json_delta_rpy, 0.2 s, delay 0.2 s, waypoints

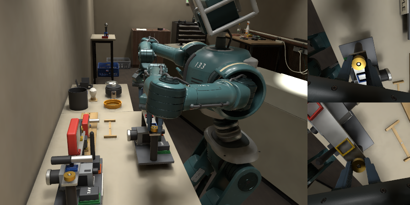R 279 -183 184, 0 2 -100, 91 -42 -1, 28. L 281 87 183, 0 0 -100, 88 -48 0, 29. Base. Camera 453 989 628, -17 -92 -35, -99 17 4

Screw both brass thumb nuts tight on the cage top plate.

{"right": {"position": {"x": 1.1, "y": -0.8, "z": -0.9}, "rotation": {"roll": -0.3, "pitch": 1.2, "yaw": -52.8}, "grip": 0.19}, "left": {"position": {"x": 0.8, "y": -0.2, "z": 0.6}, "rotation": {"roll": 0.0, "pitch": 0.0, "yaw": -52.9}, "grip": 0.19}, "base": {"forward": 0.1, "left": 0.0, "turn_left": 0.0}}
